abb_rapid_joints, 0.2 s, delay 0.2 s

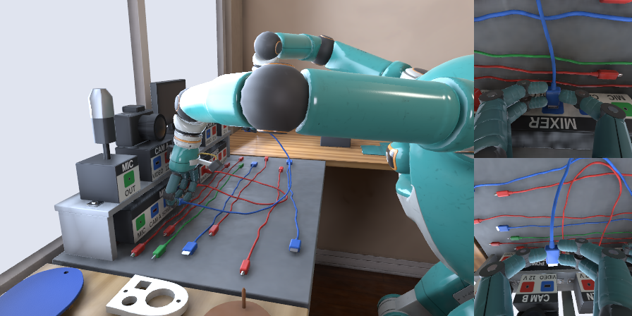R joints 134 63 -84 104 101 -86 -20, 529 -111 154, 18 0 -98, 0 100 0, 14, tips 0 -17 129, 12 14 130, -12 14 131. L joints 118 57 -86 83 90 -74 -39, 642 156 31, 21 -2 -98, 3 100 -1, 14, tips 0 16 129, 12 -15 130, -12 -15 130. Torso joints 357. Base. Camera 308 833 346, 26 -93 -27, -96 -27 -1
T_ROB_R: MoveAbsJ [133.7,62.5,-84.2,103.9,100.7,-85.8,-19.8], vmax, fine, tool0;
T_ROB_R: g_MoveTo 13.9;
T_ROB_R: Set_thumb [0.0,-16.9,129.1];
T_ROB_R: Set_index [11.5,14.2,130.4];
T_ROB_R: Set_middle [-11.5,14.0,130.6];
T_ROB_L: MoveAbsJ [117.7,56.8,-86.1,82.9,89.7,-73.6,-38.7], vmax, fine, tool0;
T_ROB_L: g_MoveTo 14.0;
T_ROB_L: Set_thumb [0.0,16.2,129.1];
T_ROB_L: Set_index [11.5,-15.0,130.1];
T_ROB_L: Set_middle [-11.5,-14.9,130.2];
Set_torso [356.9];
Set_base [0.0,0.0,0.0];

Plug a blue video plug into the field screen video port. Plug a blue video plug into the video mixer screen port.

T_ROB_R: MoveAbsJ [133.6,62.4,-84.3,103.6,100.7,-85.7,-20.0], vmax, fine, tool0;
T_ROB_R: g_MoveTo 0.0;
T_ROB_R: Set_thumb [0.0,3.3,116.0];
T_ROB_R: Set_index [11.5,-5.7,116.4];
T_ROB_R: Set_middle [-11.5,-3.8,120.5];
T_ROB_L: MoveAbsJ [117.3,55.1,-85.8,78.9,89.8,-73.4,-41.0], vmax, fine, tool0;
T_ROB_L: g_MoveTo 0.3;
T_ROB_L: Set_thumb [0.0,-4.2,115.3];
T_ROB_L: Set_index [11.5,3.7,118.2];
T_ROB_L: Set_middle [-11.5,3.3,119.5];
Set_base [-0.1,0.0,0.0];
